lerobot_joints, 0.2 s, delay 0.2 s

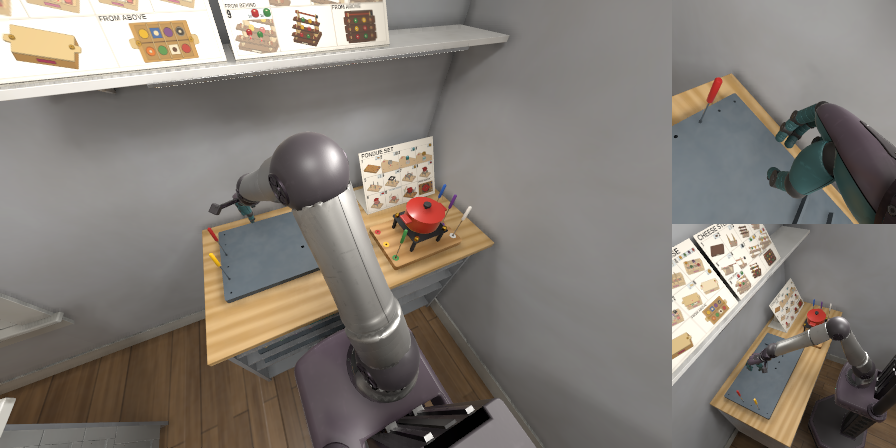R joints -18 33 -1 93 -2 14 2, 630 194 254, 6 1 -100, 96 29 6, 34, tips 15 22 124, 24 71 125, 6 71 125, -10 40 66, -21 39 59. Torso joints 809. Base. Camera 14 124 831, 60 -26 -76, -39 -92 0
{"j1.pos": -18.5, "j2.pos": 32.7, "j3.pos": -1.1, "j4.pos": 93.0, "j5.pos": -1.7, "j6.pos": 13.7, "j7.pos": 2.5, "grip.pos": 35, "thumb_x.pos": 15.0, "thumb_y.pos": 22.5, "thumb_z.pos": 124.0, "index_x.pos": 23.5, "index_y.pos": 71.1, "index_z.pos": 125.0, "middle_x.pos": 6.3, "middle_y.pos": 71.1, "middle_z.pos": 124.9, "ring_x.pos": -9.6, "ring_y.pos": 39.9, "ring_z.pos": 65.6, "little_x.pos": -21.0, "little_y.pos": 39.3, "little_z.pos": 59.3, "t1.pos": 809.0, "forward.pos": 0.0, "left.pos": 0.0, "turn_left.pos": 0.0}

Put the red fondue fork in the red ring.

{"j1.pos": -24.8, "j2.pos": 44.7, "j3.pos": 1.6, "j4.pos": 74.5, "j5.pos": -3.0, "j6.pos": 20.7, "j7.pos": 1.9, "grip.pos": 35, "thumb_x.pos": 15.2, "thumb_y.pos": 22.4, "thumb_z.pos": 124.0, "index_x.pos": 23.5, "index_y.pos": 70.7, "index_z.pos": 125.0, "middle_x.pos": 6.3, "middle_y.pos": 71.0, "middle_z.pos": 125.4, "ring_x.pos": -9.7, "ring_y.pos": 39.9, "ring_z.pos": 65.9, "little_x.pos": -20.8, "little_y.pos": 39.3, "little_z.pos": 59.3, "t1.pos": 808.9, "forward.pos": 0.0, "left.pos": 0.1, "turn_left.pos": 0.0}
